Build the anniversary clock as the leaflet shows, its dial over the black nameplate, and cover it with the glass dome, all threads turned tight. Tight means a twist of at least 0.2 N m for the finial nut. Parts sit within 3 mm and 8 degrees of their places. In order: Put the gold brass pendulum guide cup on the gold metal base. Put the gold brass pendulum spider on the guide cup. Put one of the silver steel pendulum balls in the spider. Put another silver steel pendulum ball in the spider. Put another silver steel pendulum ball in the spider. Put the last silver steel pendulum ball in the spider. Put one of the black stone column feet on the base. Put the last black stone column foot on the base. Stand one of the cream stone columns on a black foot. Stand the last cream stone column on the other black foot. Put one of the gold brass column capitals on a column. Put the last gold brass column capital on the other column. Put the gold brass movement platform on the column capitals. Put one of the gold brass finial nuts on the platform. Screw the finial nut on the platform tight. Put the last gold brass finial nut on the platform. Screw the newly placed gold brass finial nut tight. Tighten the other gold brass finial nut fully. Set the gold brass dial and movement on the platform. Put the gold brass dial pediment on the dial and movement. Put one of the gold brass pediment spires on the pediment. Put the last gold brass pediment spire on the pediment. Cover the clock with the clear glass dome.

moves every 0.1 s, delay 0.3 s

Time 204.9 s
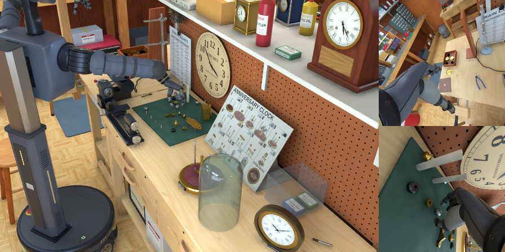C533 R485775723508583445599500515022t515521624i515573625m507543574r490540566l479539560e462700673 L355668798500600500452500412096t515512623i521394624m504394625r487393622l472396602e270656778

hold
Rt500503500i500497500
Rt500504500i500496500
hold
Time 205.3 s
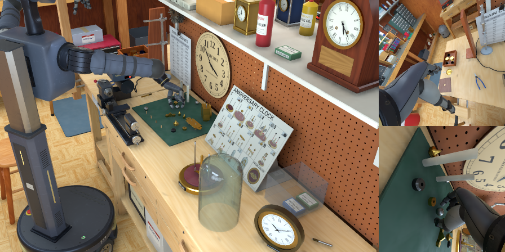C533 R485776722509579439599500515022t515521624i515573625m507543574r490540566l479539560e460700676 L355668798500600500452500412096t515512623i521394624m504394625r487393622l472396602e270656778

Rt500503500i500496500
Rt500503500i500496500
Rt500503500
Rt500503500i500496500
Rt500503500i500496500
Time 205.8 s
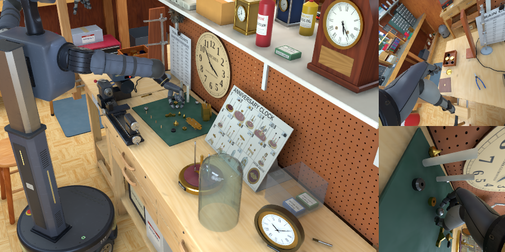C533 R485776722509579439599500515016t515525624i515569625m507543574r490540566l479539560e460700676 L355668798500600500452500412096t515512623i521394624m504394625r487393622l472396602e270656778

Rt500503500i500496500
Rt500499500i499500500
Rt500504499i500495499l500500499
Rt501510497i502490497m500500497r500500497l500500497
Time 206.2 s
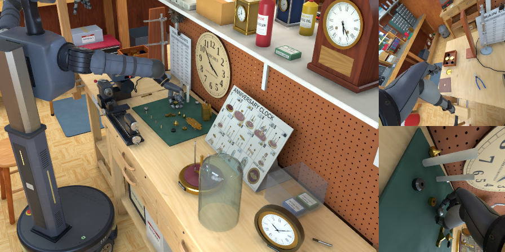C533 R485776722509579439599500515011t515528624i515565625m507543574r490540566l479539560e460700676 L355668798500600500452500412096t515512623i521394624m504394625r487393622l472396602e270656778

Rt501514496i502486495l501500497
R500498500i502488496m500500497r500500497
R500495500t501514496i502487496m500500497r500500497l501501498
R500490500m500500497l501501498
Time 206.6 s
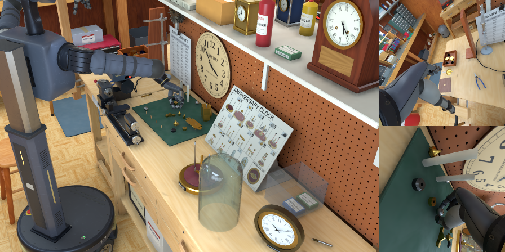C533 R485776722509579439599500515009t515529624i515563625m507543573r490540564l478539558e460700676 L355668798500600500452500412096t515512623i521394624m504394625r487393622l472396602e270656778

R500486500m500500497r500500497l500500498
R500485500t501513497m500500497r500500497l500500498
R500486500
R500492500m500500497r500501497l500501498
